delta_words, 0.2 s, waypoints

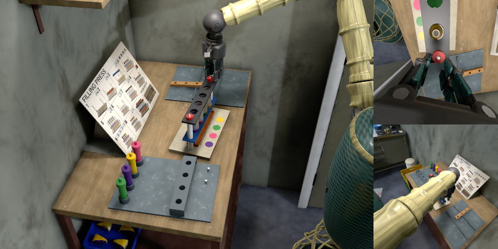R 79 944 1385, 0 100 0, -76 0 65, 30. Camera 1140, -2 66 75, 100 3 0

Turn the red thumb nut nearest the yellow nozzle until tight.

R left 16 near 11 ccw 2
